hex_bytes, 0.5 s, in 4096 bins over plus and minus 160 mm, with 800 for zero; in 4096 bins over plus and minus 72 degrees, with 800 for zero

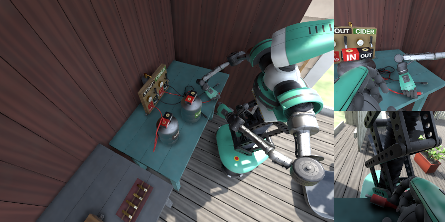R 308 1141 946, 34 90 28, 63 1 -78, 14, tips 17 26 107, 17 67 108, 7 43 74, -10 40 66, -21 39 60. L 291 883 633, 39 67 62, 76 14 -64, 14, tips 17 -27 106, 17 -68 107, 7 -44 74, -10 -40 66, -22 -39 59. Base. Camera 1898, -9 81 58, 99 11 0

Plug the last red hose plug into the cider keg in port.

7FB7BA7FB800800800DB28008008008008008008008008008008008008008008006F160AD1F7667387F8DAB800800800800800800800800800800800800800800800800800800
